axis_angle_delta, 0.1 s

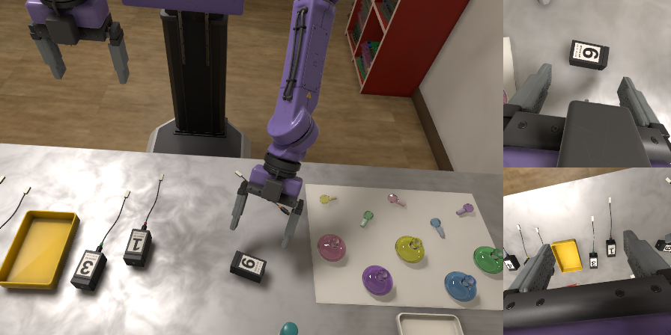R 582 -80 301, 0 0 -100, 0 100 0, 94. L 743 225 71, 62 -21 -75, -31 -95 1, 94. Camera 1052 163 682, -60 6 -80, -2 100 8

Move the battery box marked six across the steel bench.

right position: -0.1 0.0 0.0
left position: 0.8 -0.4 -0.5; rotation: -0.04 -0.99 -0.15 1.9
